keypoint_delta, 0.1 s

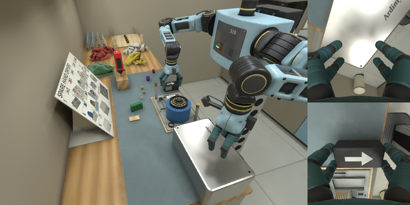R 86 531 852, 0 100 1, 96 0 27, 84, tips 19 -50 131, 19 51 131, -19 51 131, -19 -50 131. L 194 397 309, 0 100 0, 70 0 71, 58, tips 18 37 131, 19 -37 131, -19 -37 131, -19 37 131. Base. Camera 1440, -2 62 79, 100 3 0

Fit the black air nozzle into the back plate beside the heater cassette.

R500497499514500503485500495t500512501i500479500m500479501r500519501 L500500500503500504497500497i500501500m500500500r500500500 B500500500
